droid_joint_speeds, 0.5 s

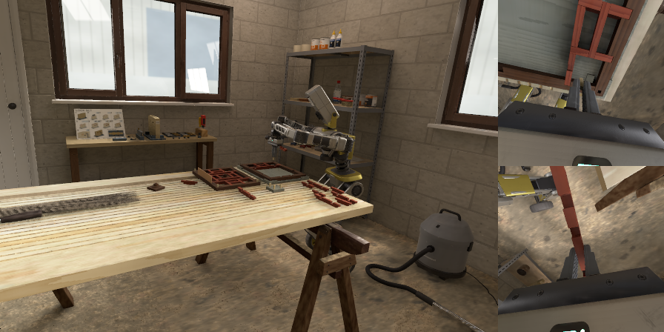R joints 92 90 -70 138 -73 104 -40, 261 -320 861, 0 0 -100, 100 0 0, 13. L joints 98 -2 -86 80 -83 95 98, 397 -91 846, 0 0 -100, 25 -97 0, 7. Torso joints 232. Base. Camera 1186 1880 1312, -29 -92 -25, -96 28 6

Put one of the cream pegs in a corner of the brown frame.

[0.00, 0.00, 0.00, 0.00, 0.00, 0.00, 0.00, 1.00, -0.03, -0.41, -0.05, -0.35, -0.04, -0.06, 0.05, 1.00, 0.000, 0.000, 0.000, 0.000]
